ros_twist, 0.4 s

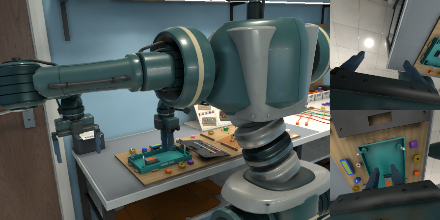R 389 74 62, 1 1 -100, -100 -4 -1, 33. L 361 407 123, 0 -1 -100, 0 -100 1, 110. Base. Camera -488 539 448, 86 -45 -24, -48 -88 -6

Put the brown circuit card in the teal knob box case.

right_twist: {linear: {x: 0.002, y: -0.267, z: 0.018}, angular: {x: -0.02, y: -0.01, z: 0.14}}
right_gripper: {position: 0.030}
left_twist: {linear: {x: 0.000, y: 0.000, z: 0.000}, angular: {x: 0.00, y: 0.00, z: 0.00}}
left_gripper: {position: 0.110}
cmd_vel: {linear: {x: 0.000, y: 0.000}, angular: {z: 0.000}}
